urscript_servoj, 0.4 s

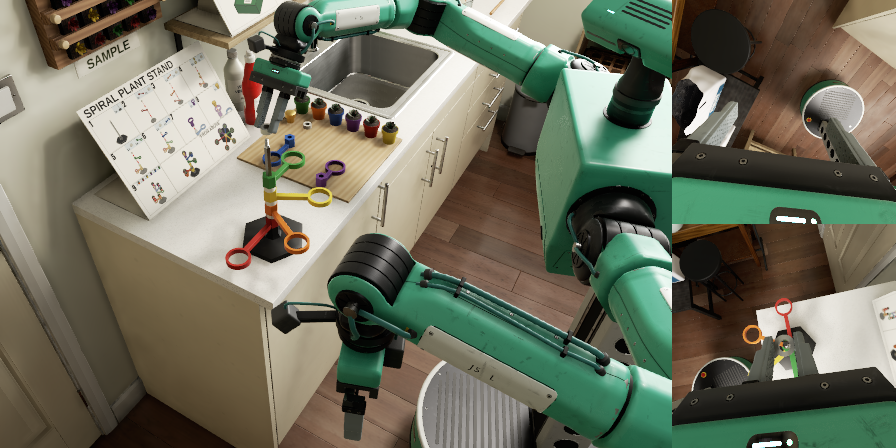R joints 103 25 -88 77 -70 67 -16, 713 -9 324, 20 52 -83, 93 -37 0, 24. L joints 6 108 10 104 111 -100 16, 437 548 334, 0 0 -100, 0 -100 0, 110. Torso joints 696. Base. Camera 415 933 979, 11 -72 -69, -98 -18 3
servoj([1.8064, 0.4348, -1.5415, 1.3431, -1.2261, 1.1668, -0.2862]) # right
rq_move(200) # right
servoj([0.0975, 1.8828, 0.1706, 1.8121, 1.9420, -1.7459, 0.2875]) # left
rq_move(0) # left
set_torso([0.696])
set_base([0.000, 0.000, 0.0000])

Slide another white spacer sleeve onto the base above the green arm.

servoj([1.7924, 0.4112, -1.5312, 1.3064, -1.2119, 1.1825, -0.3538]) # right
rq_move(255) # right
servoj([0.0966, 1.8831, 0.1710, 1.8119, 1.9428, -1.7457, 0.2873]) # left
set_base([0.000, 0.000, -0.0001])
